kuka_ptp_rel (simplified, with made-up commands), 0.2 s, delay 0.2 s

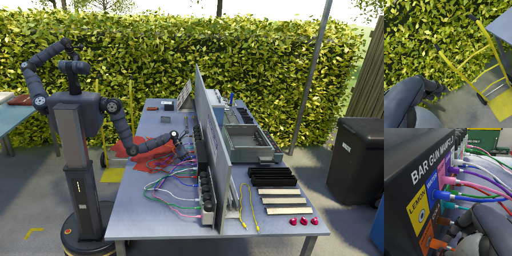R joints -13 17 75 94 -30 -89 119, -5 -747 57, -3 -60 -80, -100 5 0, 0, tips 17 37 124, 16 59 125, 6 44 69, -10 41 61, -21 40 55. L joints 129 33 -82 85 91 -99 52, 531 143 588, 0 0 -100, -100 0 0, 96, tips 15 12 123, 21 -106 124, 4 -106 125, -13 -107 122, -28 -104 102. Torso joints 761. Base. Camera -1512 -630 1081, 89 -7 -45, -6 -100 4

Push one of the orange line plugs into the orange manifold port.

R: PTP_REL {A1 -0.66, A2 0.16, A3 0.15, A4 0.18, A5 1.31, A6 0.96, A7 -1.59}
R: SET_middle({middle_x 0.0, middle_y 0.1, middle_z -1.6})
R: SET_little({little_x -0.2, little_y -0.1, little_z -1.2})
L: PTP_REL {A1 0.02, A2 -0.07, A3 0.00, A4 -0.03, A5 0.00, A6 -0.02, A7 0.03}
